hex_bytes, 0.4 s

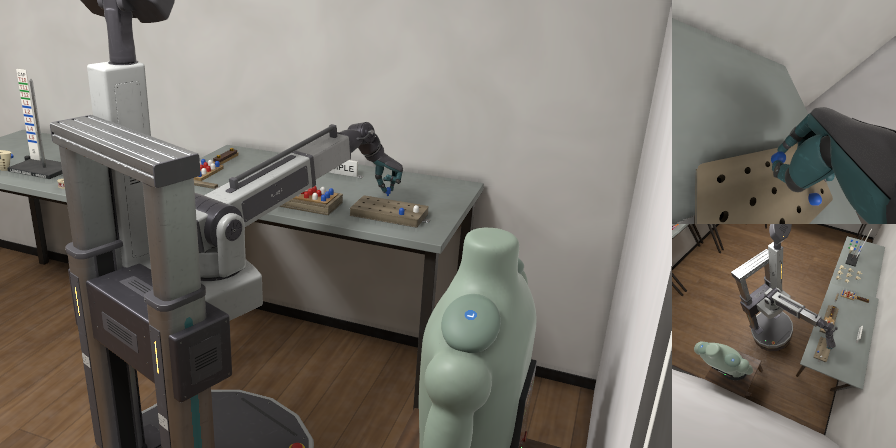R 186 816 2181, 0 100 0, 93 0 37, 0, tips 14 36 121, 17 61 122, 6 33 78, -8 29 71, -16 30 62. Base. Camera 1673, 1 40 92, 100 -2 0

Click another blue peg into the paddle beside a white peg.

A514F974E800800800FFF8008008008008008008007F37D08027F47D47F98017E1800800800
